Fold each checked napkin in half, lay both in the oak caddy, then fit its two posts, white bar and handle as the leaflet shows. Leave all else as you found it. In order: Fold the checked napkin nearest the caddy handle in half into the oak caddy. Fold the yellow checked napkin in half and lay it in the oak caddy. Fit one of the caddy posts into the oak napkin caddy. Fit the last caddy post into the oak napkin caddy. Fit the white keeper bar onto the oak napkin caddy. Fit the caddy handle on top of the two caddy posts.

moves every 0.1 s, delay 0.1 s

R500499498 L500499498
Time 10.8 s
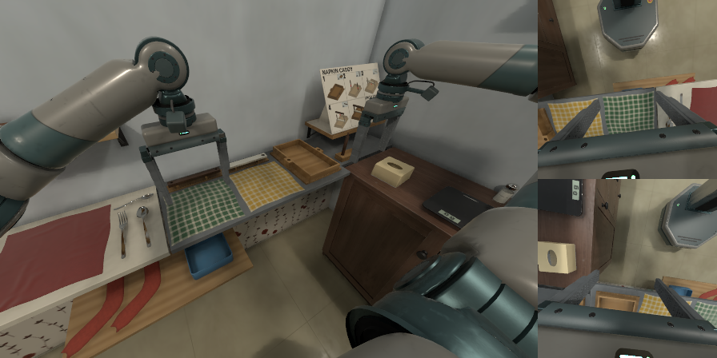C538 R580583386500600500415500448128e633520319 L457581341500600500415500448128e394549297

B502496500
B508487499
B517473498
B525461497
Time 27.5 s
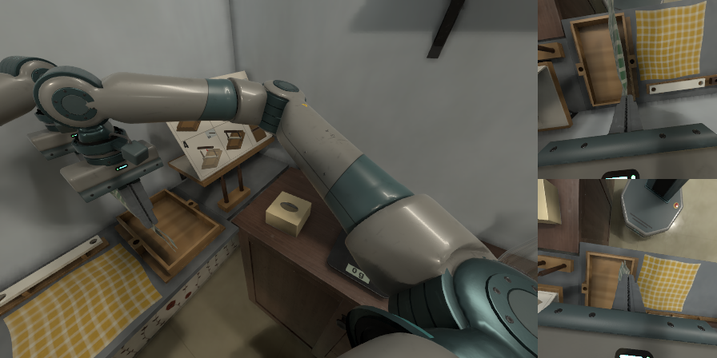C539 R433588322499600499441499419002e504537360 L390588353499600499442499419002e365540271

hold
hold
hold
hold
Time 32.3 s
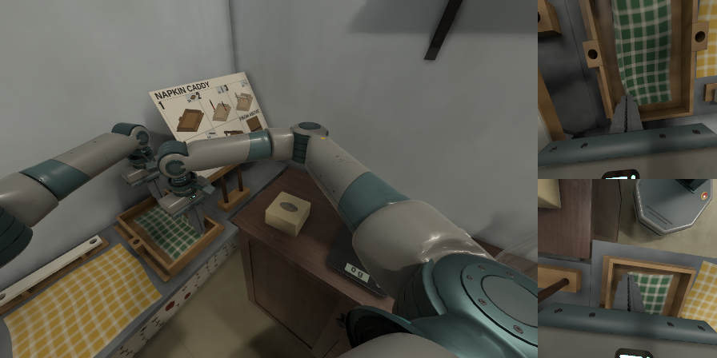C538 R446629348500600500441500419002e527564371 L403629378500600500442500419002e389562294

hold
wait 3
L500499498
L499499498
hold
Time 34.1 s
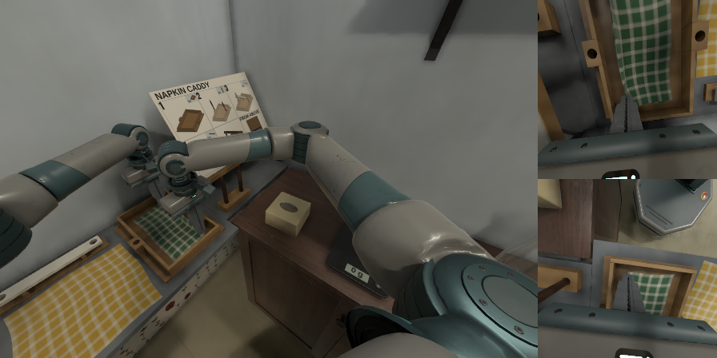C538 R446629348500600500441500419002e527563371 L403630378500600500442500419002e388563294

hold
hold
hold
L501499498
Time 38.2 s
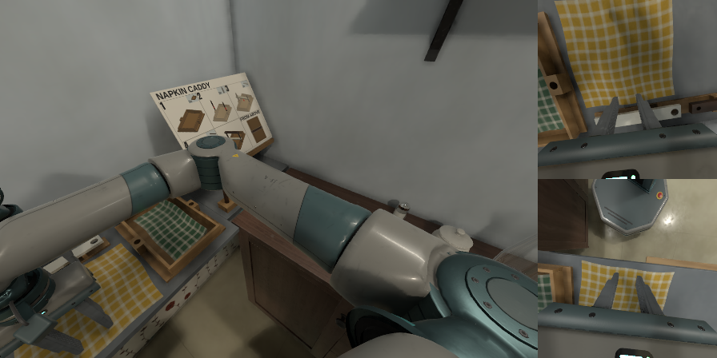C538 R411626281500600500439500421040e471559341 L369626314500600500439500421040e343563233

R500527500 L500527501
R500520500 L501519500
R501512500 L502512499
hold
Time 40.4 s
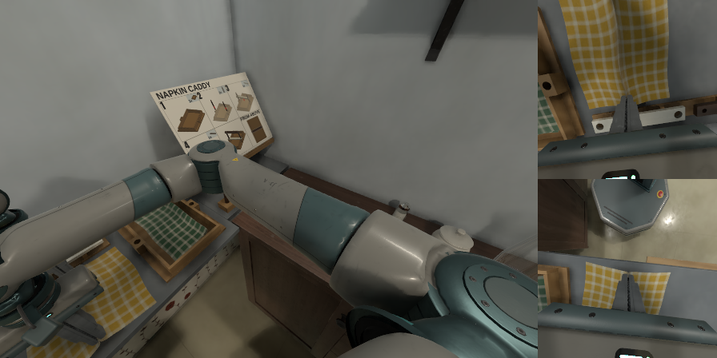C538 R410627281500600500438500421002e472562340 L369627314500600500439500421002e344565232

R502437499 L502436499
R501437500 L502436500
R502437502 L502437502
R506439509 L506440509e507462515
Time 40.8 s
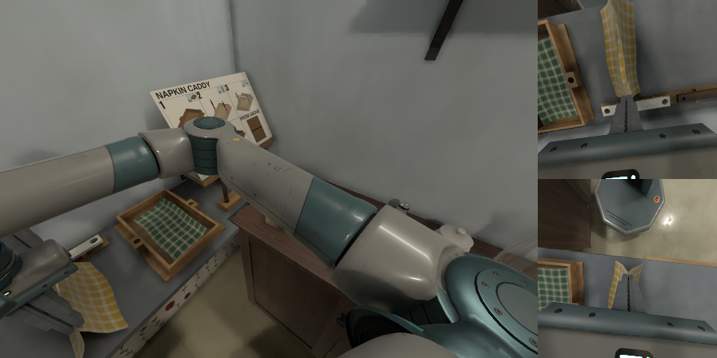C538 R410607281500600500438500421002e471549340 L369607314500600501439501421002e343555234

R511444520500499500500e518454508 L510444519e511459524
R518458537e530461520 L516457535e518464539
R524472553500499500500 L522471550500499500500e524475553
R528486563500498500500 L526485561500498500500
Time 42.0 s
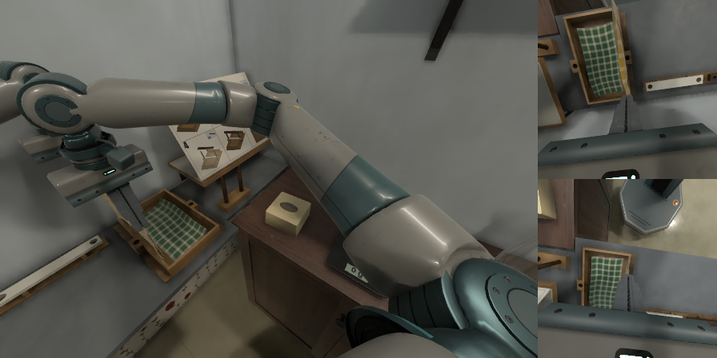C538 R428591323500600500441500419002e502537360 L386591354500600499441500419002e365540272

hold
hold
hold
hold
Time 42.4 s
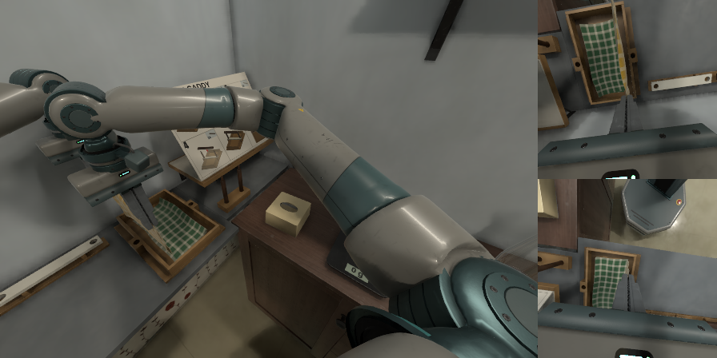C538 R430594326500600500441500419002e505540362 L388594357500600500441500419002e368542275

hold
R501499500
hold
hold
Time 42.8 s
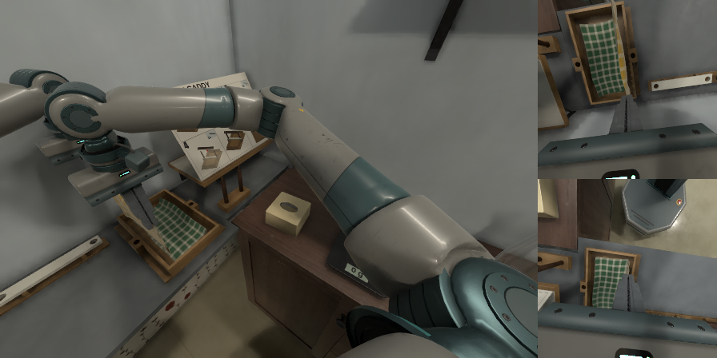C538 R430594326500600500441500419002e505540362 L388594357500600500441500419002e368542275

hold
hold
hold
hold
R502511500 L501511500e501504502
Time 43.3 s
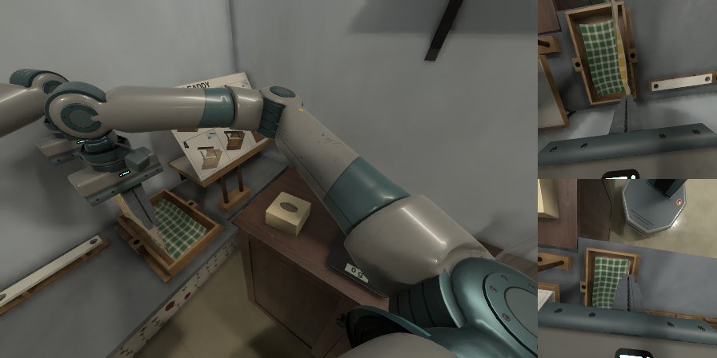C538 R430594326500600500441500419002e505540362 L388594357500600500441500419002e368542275

R503523502 L503522502
R506532506 L506532506
R509534511 L509534511
R512532516 L513532516
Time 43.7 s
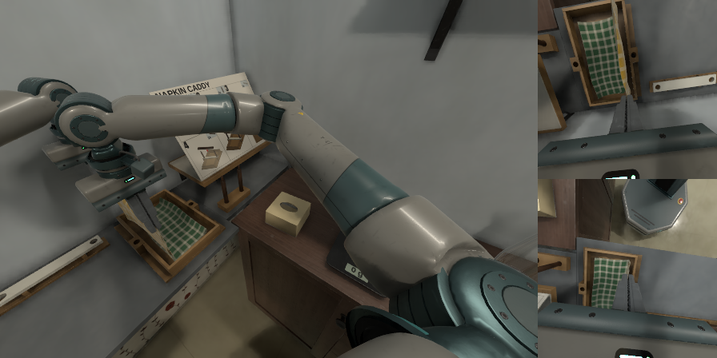C538 R431599327500600500441500419002e506543363 L388599357500600500441500419002e368544276

R515529519 L515529519
R518528522 L517528521
R518527522e522517509 L517527522
R518527523e524516509 L517527522
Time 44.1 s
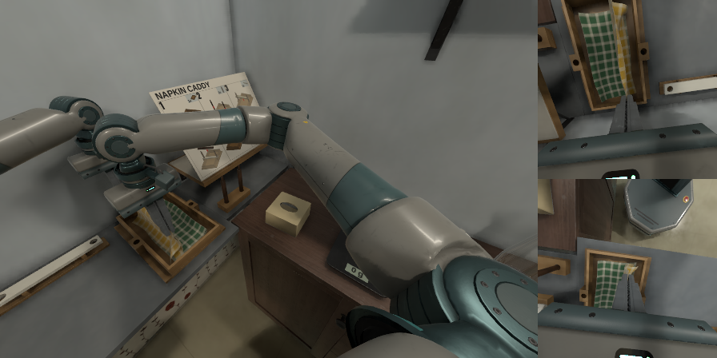C538 R434609332500600500441500419002e512550366 L392609363500600500441500419002e372549280

R517526522 L517526522
R517525521 L517525521
R516524520 L516524520
R514522518 L515522519
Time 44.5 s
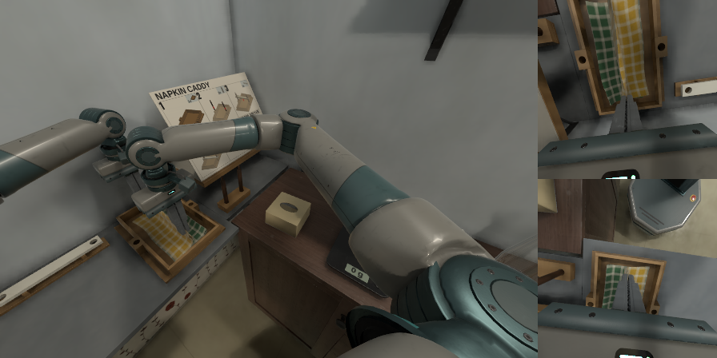C538 R440618339500600500441500419002e519555369 L397618370500600499441500419002e379554287

R513521517 L513520517
R512520515 L512519515
R511518514 L511518514
R508512510 L508512509
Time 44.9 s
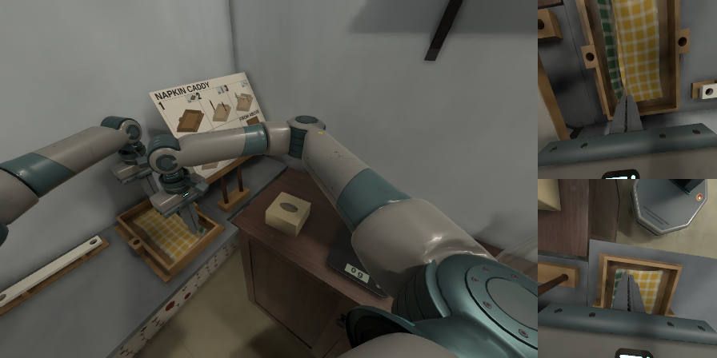C538 R444625345500600500441500419002e525559370 L401625376500600499441500419002e385558292

hold
hold
hold
L500499499
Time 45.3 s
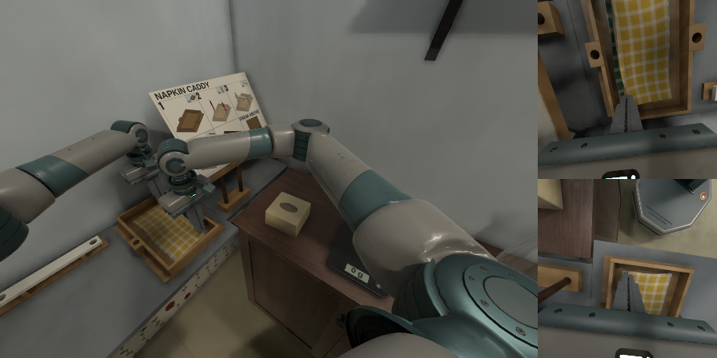C538 R446628347499600500441500419002e527561371 L403628378500600500441500419002e389560294

hold
hold
hold
R500499499
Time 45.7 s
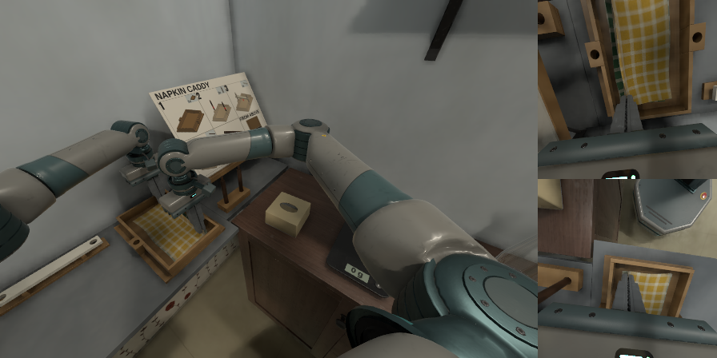C538 R446628347500600500441500419002e527561371 L403628378500600500441500419002e389560294

L500499498
R499499499 L499499498
hold
hold
L500499498
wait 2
R500499499500500500524 L500499498500500500524
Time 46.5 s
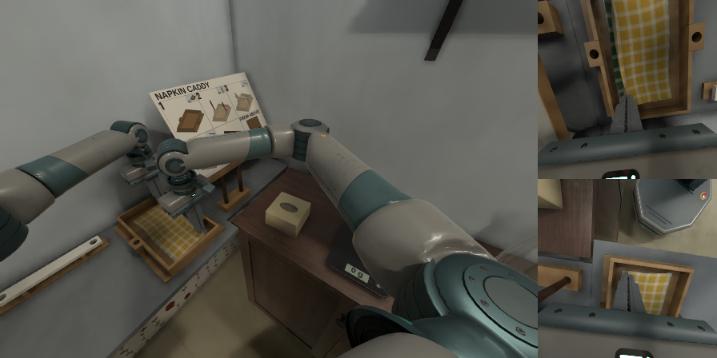C538 R445628347500600500441500419002e527561371 L403628378500600500441500419002e388560294

hold
hold
hold
R500497498 L501497499
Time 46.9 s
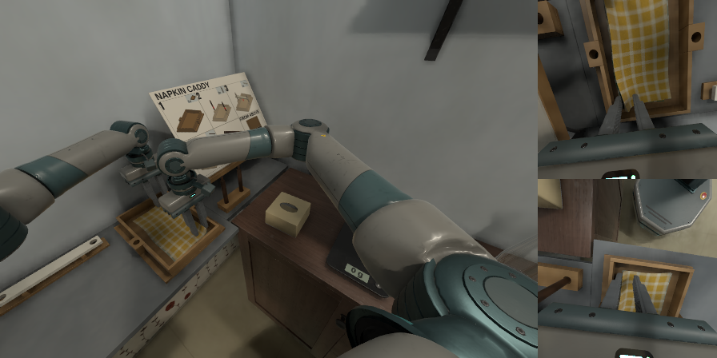C538 R445628348500600500441500419026e527561371 L403628378500600500441500419026e388560294

R500486498 L501486499
R500472498e498495500 L500472498e502483501
R498456495 L497457493
R496446492e490467497 L491450485500502500525
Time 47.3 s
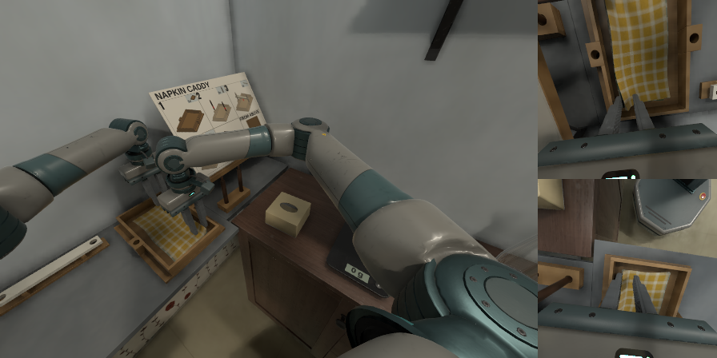C538 R445625347500600500441500419026e527560370 L403625378500600500441500419026e389558294

R495437492e490455496 L482457470500508500500
R498433496501500500514e495453496 L472469455500514501500
R508439512503500504500 L466482444500520501500
R519452529506499508500 L462490438499523501500
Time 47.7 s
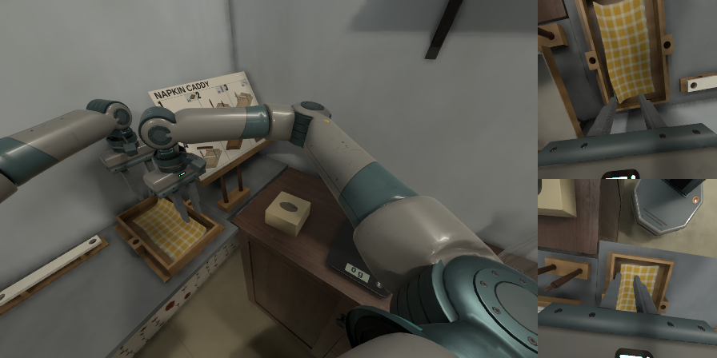C538 R444607346499600500441500419040e525548370 L398612371499600500436500423051e380550288

R530470547508500511500 L462496436499524501500
R536484557509500513500 L462498435499525501500e452502445
R538493561510500514500 L462499435499525501500e456500443
R538497560510500514500 L461498434499525501500
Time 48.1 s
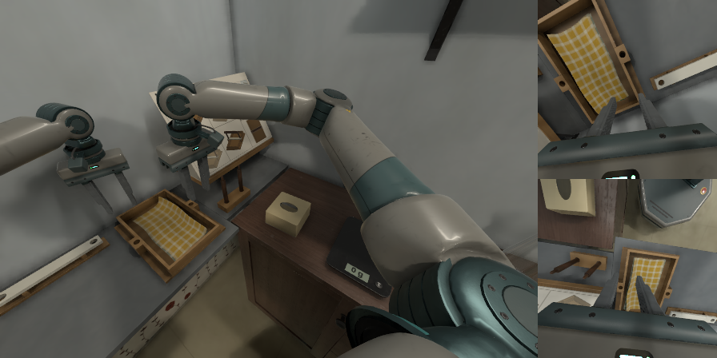C538 R451595357490599507442500419040e539544372 L387610353498600501419499441051e363550271

R533500551509500512500 L461499434499525502500
R526502540508500509500 L461499434499525502500
R516502525505500506500 L461499435498526502500
R508502513 L460499435498526501500
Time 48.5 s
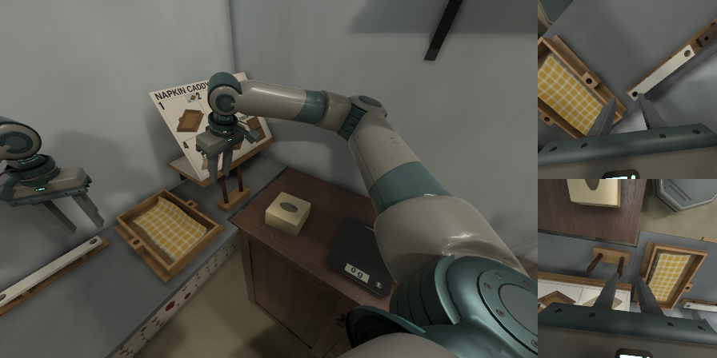C538 R462595374476596517442499419040e560548372 L374609333496600502407497464051e350550251

L460499435498525501500e478503436
L461498435499525501500e481500433
L462498435499525501500
L462498436499525502500
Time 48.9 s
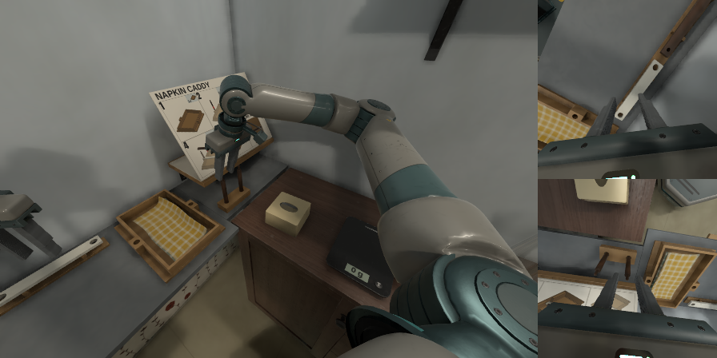C538 R464596378473595519442500419040e565550372 L362609314495600502401495491051e342551231

R501499499 L462498436499525502500
L461498436499525502500
L462498436499525502500
L462498436499525502500
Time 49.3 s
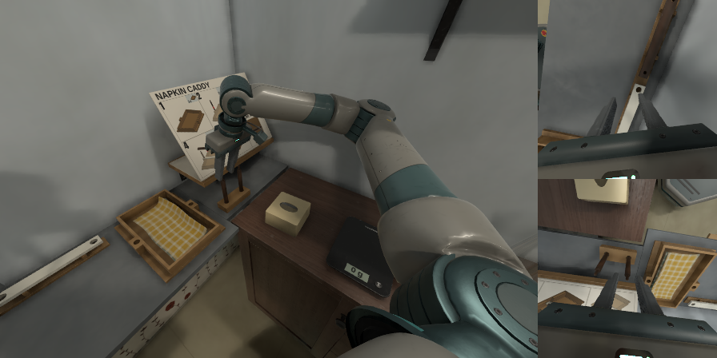C538 R464596378473595519442500419040e565550372 L350609294494600503402493518051e339552209

L462498436499525502500
L461500438499524501500
L460508448499522501500
L459518460499519501500
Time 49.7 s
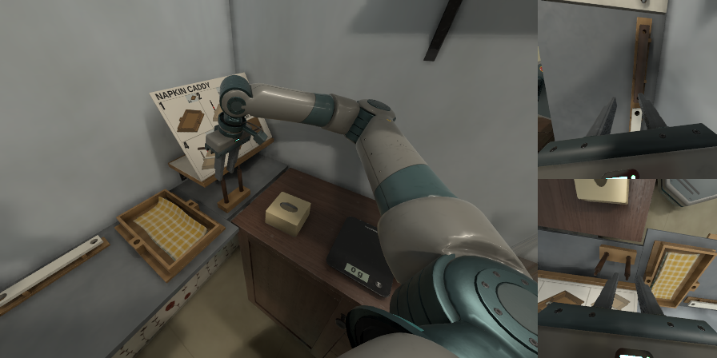C538 R464596378474595519442500419040e565550372 L339608277493600504409492541051e340554187

L465525479500513501500
Re498500500 L472527494e501504496
L484520502
hold
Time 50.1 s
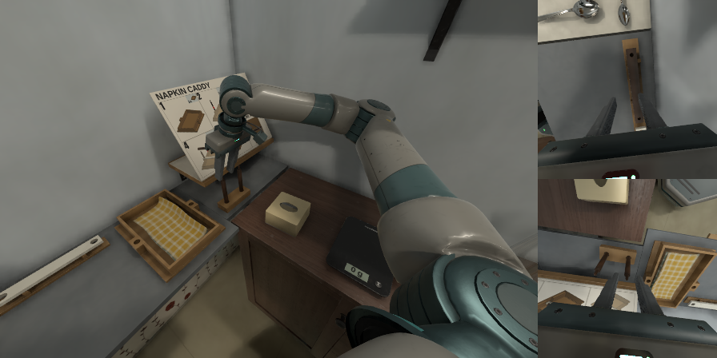C538 R464596378474595519442500419040e564550372 L327614266494600505419492558051e342556178

L498503501
L500499500500500501500
hold
L501499500
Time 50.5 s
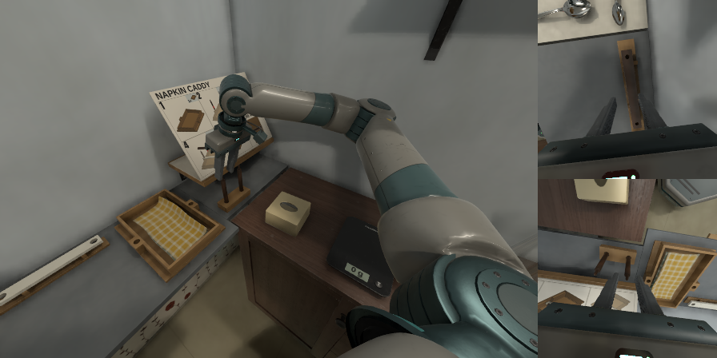C538 R464595378474595519442500419040e564549372 L323618266493600506420491559051e342556179

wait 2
R502499500 L502499500
L503499501
hold
R502499500
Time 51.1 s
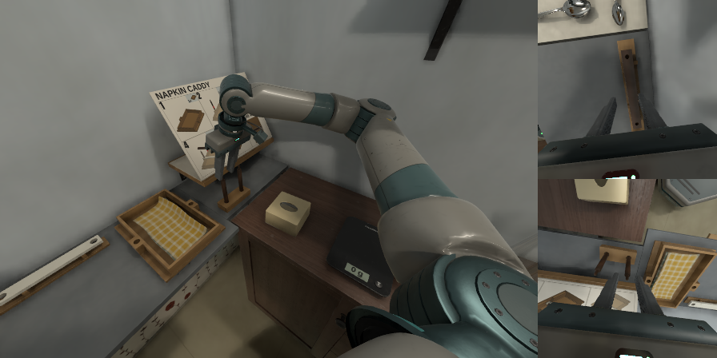C538 R464595378474595519442500419040e565549372 L324618267493600505420491559051e342556179

hold
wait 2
R499511501
R496524503
R493536505
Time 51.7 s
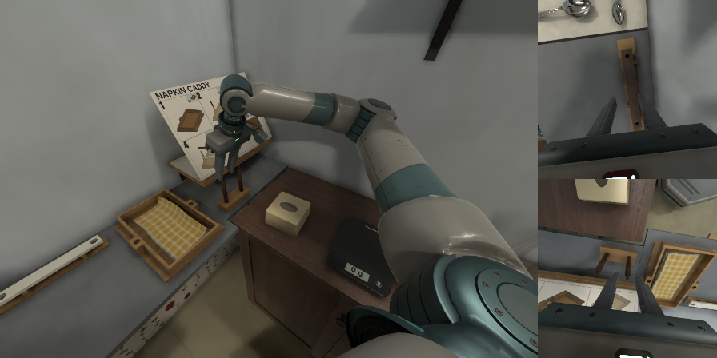C538 R464596379474595519442500419040e565549372 L324618267493600505420491559051e342556179

R492542506
R492539506e493520502
R493534505e494515501
R496522503e496509501
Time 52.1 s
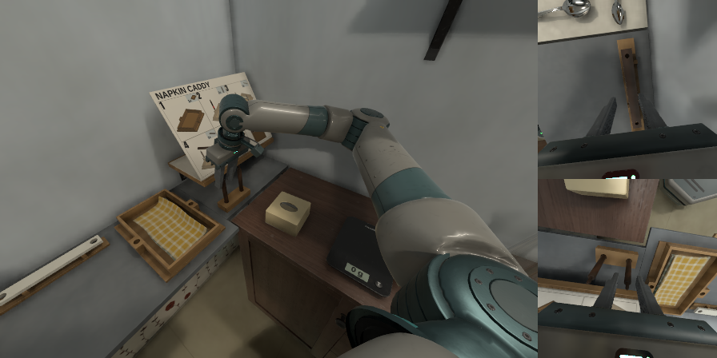C538 R461608380474595519442500419040e563556372 L324618267493600505420491559051e342556179

Re497506500
R500504500
hold
R501499500500500500460
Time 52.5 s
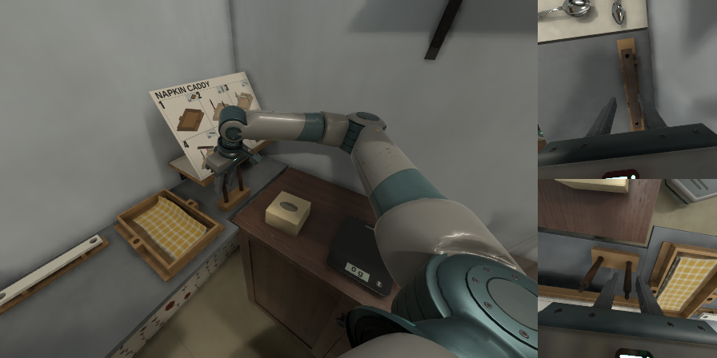C538 R460613381474595519442500419040e562558373 L324618267493600506420491559051e342556179

R501499500
hold
hold
hold
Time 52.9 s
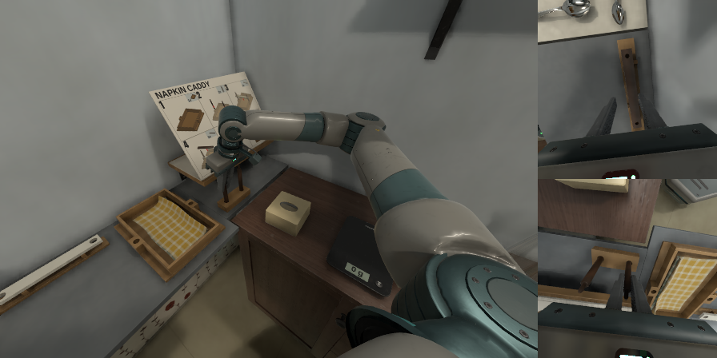C538 R460613381474595519442500419015e562558373 L324617267493600505420491559051e342556179

hold
R501484499
R500468498
R494457489
R486458478 L501498499
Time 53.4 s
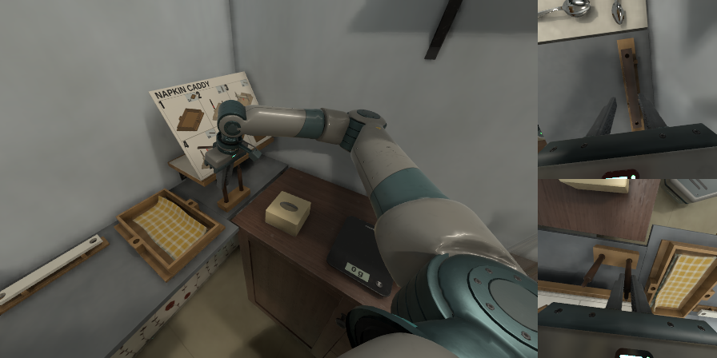C538 R460608381474595519442500419015e562556372 L324617267493600505420491559051e342556179

R475470462
R465483450
R457493443e443490500
R452497441e438491498
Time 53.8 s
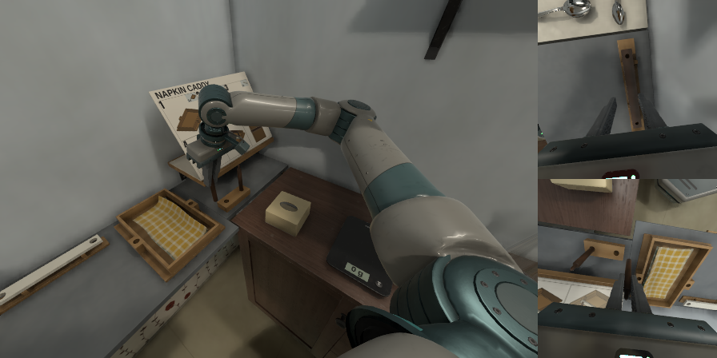C538 R452599370474595519442500419015e554550373 L324617267493600505420491559051e342556179

R446498446e431492494
R441499451e427495490
R436499456e424494485
R434499459
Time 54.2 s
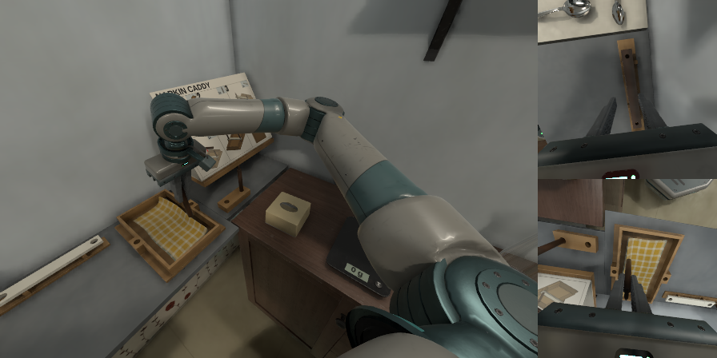C538 R437599355474595519442500419015e533548372 L324618267493600505420491559051e342556179

R434499461
R438499463
R448499468
R459499475
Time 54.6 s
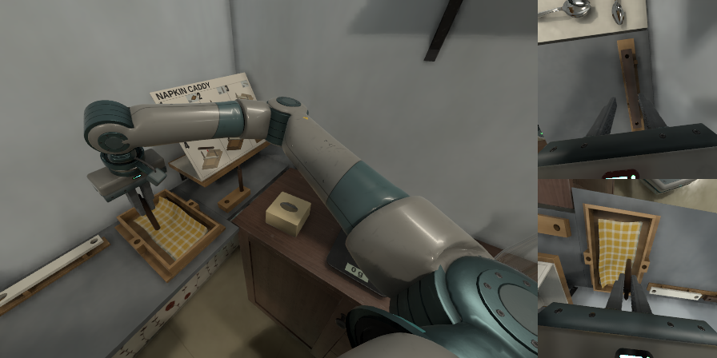C538 R414599342475595519442500419015e510546366 L324618267493600505420491559051e342556179

R472499483
R482501488
R489503493
R494506495
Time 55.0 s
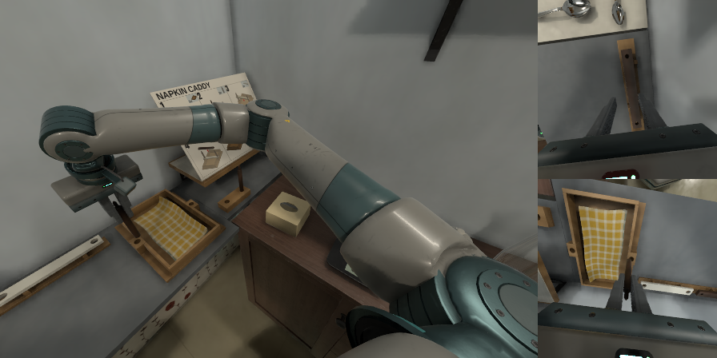C538 R405600337474595519442500419015e499546361 L324618267493600505420491559051e342556179

hold
hold
hold
hold
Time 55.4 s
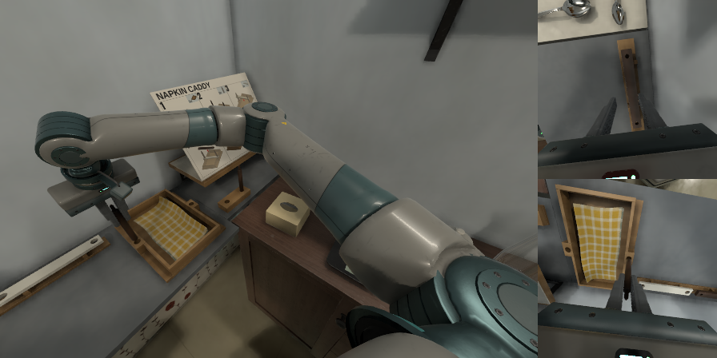C538 R403601336474595519442500419015e497547360 L324618267493600505420491559051e342556179

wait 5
R502500500501500501500
R502503499
R503505499501500502500
R503506499
R502506499
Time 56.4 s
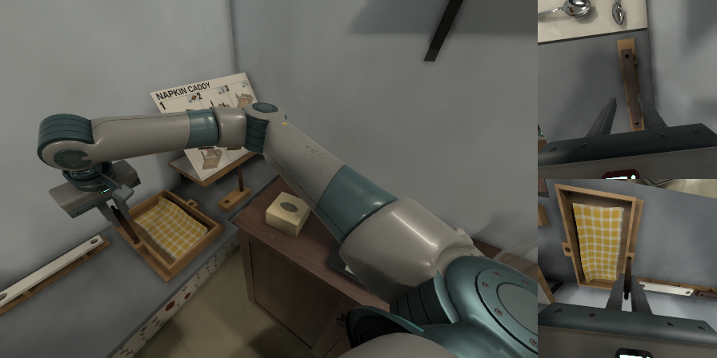C538 R403602336473594520442500419015e497548360 L324618267493600505420491559051e342556179

R501507499
R501507499
R501507499
R501507499
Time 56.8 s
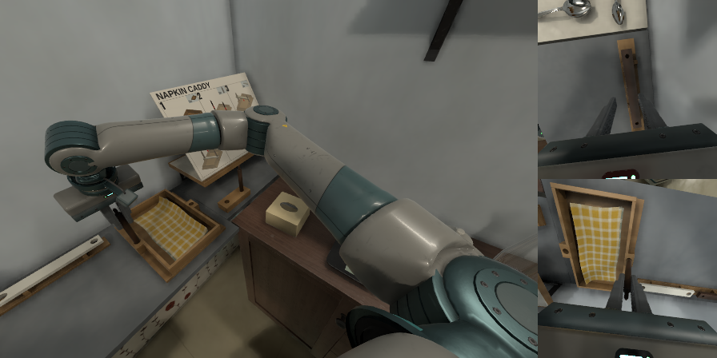C538 R403604335472594520442500419015e498550360 L324618267493600505420491559051e342556179

R502507500
R502507500
R502507500
R502507500
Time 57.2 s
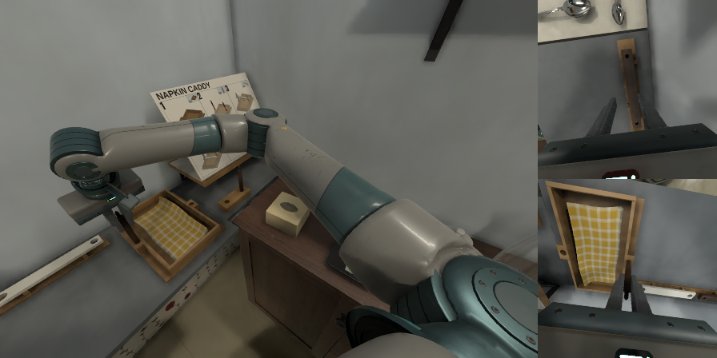C538 R403607335472594520442500419015e498551361 L324618267493600505420491559051e342556179

R502507499e498502499
R502507499
R502507499
R502507499
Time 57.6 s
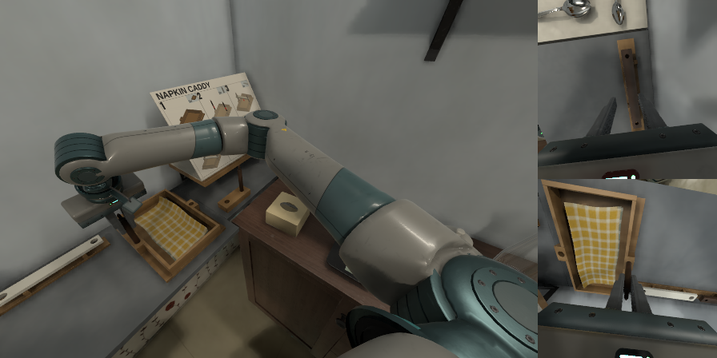C538 R403609336472594520442500419015e498552361 L324618267493600505420491559051e342556179

R502507499
R502507499
R502508499
R502508499
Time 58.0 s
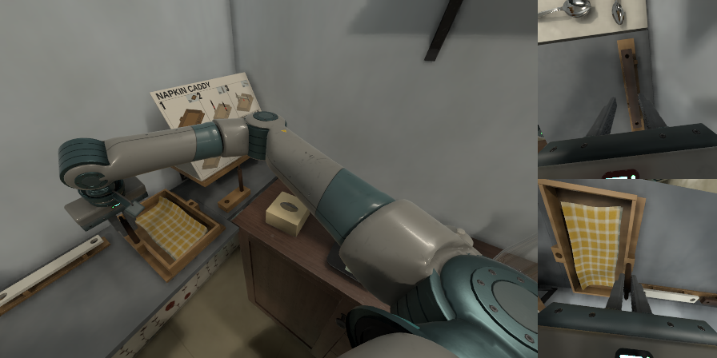C538 R403612336472594520442500419015e498553361 L324618267493600505420491559051e342556179

R502508499
R502508500
R501499500
hold
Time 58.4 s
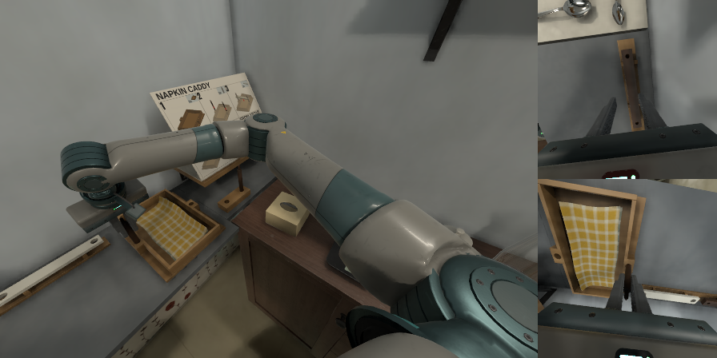C538 R403613336471594520442500419015e498554361 L324618267493600506420491559051e342556180

hold
hold
R502499499
hold
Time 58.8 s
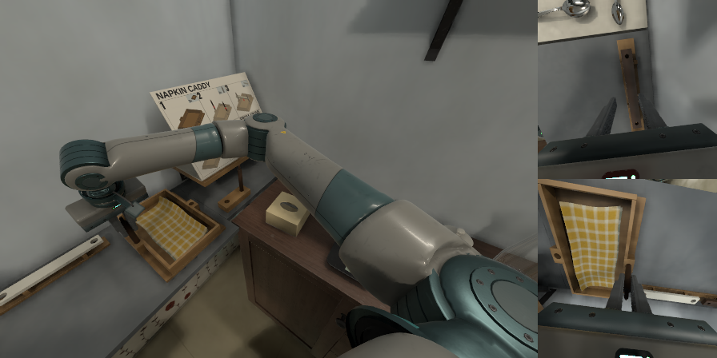C538 R403612336472594520442500419015e498554361 L324618267493600505420491559051e342556179

R502499499500500500514
R502499499500500500509
hold
hold
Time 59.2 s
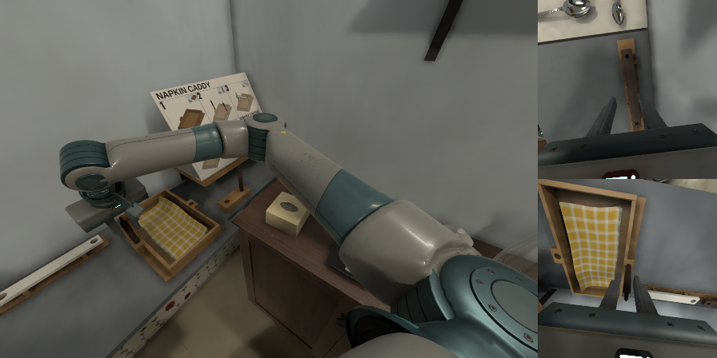C538 R403612335472594520442500419024e498554361 L324618267493600505420491559051e342556179

R506495497
R515487491
R526477482500500499500
R537468474
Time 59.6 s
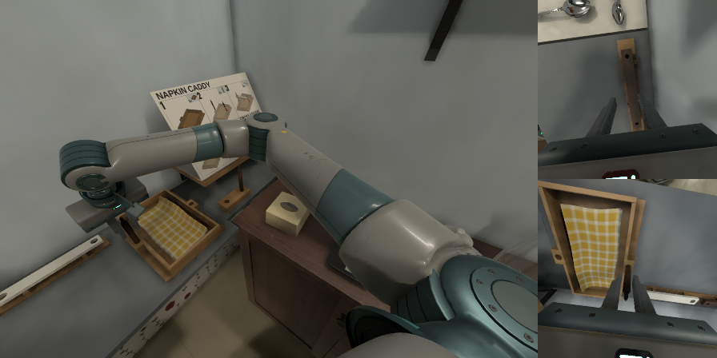C538 R405611335472594520442500419024e499553361 L324618267493600505420491559051e342556179

R546463475499500499516
R553462484499500499500
R556468501
R555478523e550489518
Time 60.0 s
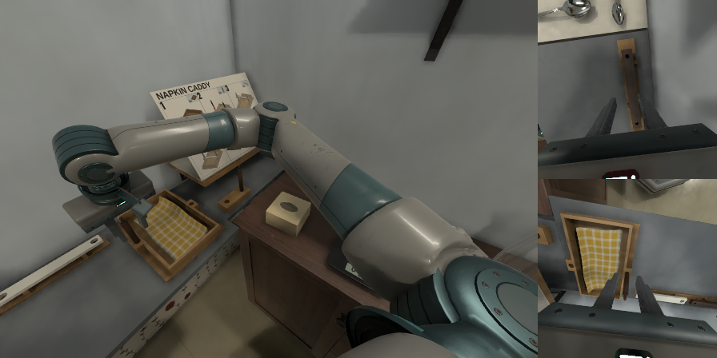C538 R417601328472594520442500419040e504547364 L324618267493600506420491559051e342556179

R551488541e560495520
R548494552
R547496557
R546497557
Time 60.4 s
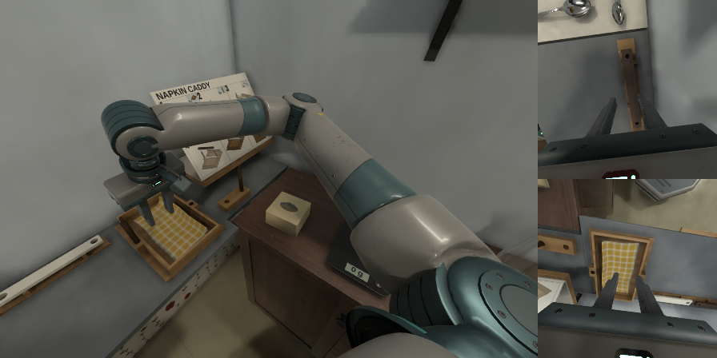C538 R432596337473594519442500419040e522545369 L324618267493600506420491559051e342556179

R546497558
R546498558
R546498559
R546498559
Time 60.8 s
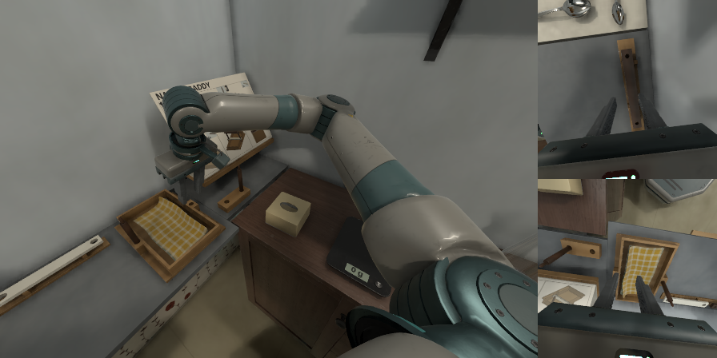C538 R446595355473594519442499419040e542547373 L324618267493600506420491559051e342556179

R545497559
R545497558e551505496
R545498558e549502494
R545498557e545502493
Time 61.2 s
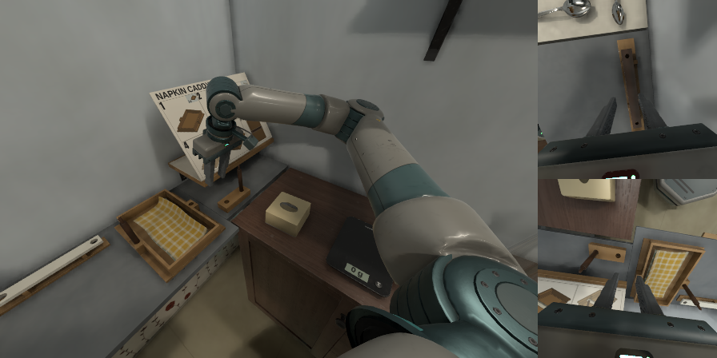C538 R460595373473594519442499419040e560550373 L324618267493600506420491559051e342556179

R542499553e538503493
R535501544e529505494
R525503531e519505496
R515503517e509504498
